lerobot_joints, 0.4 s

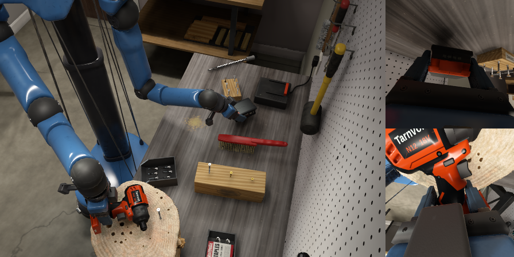R joints -24 72 37 0 -109 -59, 694 54 273, 0 0 -100, 99 -13 0, 60. L joints 47 0 113 -34 -88 50, 280 612 66, -16 65 -74, -97 -24 1, 74. Torso joints 738. Base. Camera 1146 217 1214, -58 13 -80, 24 97 -2
{"right_j1.pos": -23.7, "right_j2.pos": 72.2, "right_j3.pos": 37.2, "right_j4.pos": 0.0, "right_j5.pos": -109.4, "right_j6.pos": -58.8, "right_grip.pos": 63, "left_j1.pos": 46.9, "left_j2.pos": 0.3, "left_j3.pos": 113.4, "left_j4.pos": -34.2, "left_j5.pos": -88.1, "left_j6.pos": 50.1, "left_grip.pos": 79, "t1.pos": 738.3, "forward.pos": 0.0, "left.pos": 0.0, "turn_left.pos": 0.0}

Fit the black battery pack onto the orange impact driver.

{"right_j1.pos": -23.6, "right_j2.pos": 71.3, "right_j3.pos": 39.7, "right_j4.pos": 0.6, "right_j5.pos": -110.5, "right_j6.pos": -58.7, "right_grip.pos": 53, "left_j1.pos": 47.0, "left_j2.pos": 0.0, "left_j3.pos": 114.0, "left_j4.pos": -34.3, "left_j5.pos": -88.1, "left_j6.pos": 49.9, "left_grip.pos": 68, "t1.pos": 738.7, "forward.pos": -0.1, "left.pos": 0.0, "turn_left.pos": 0.0}
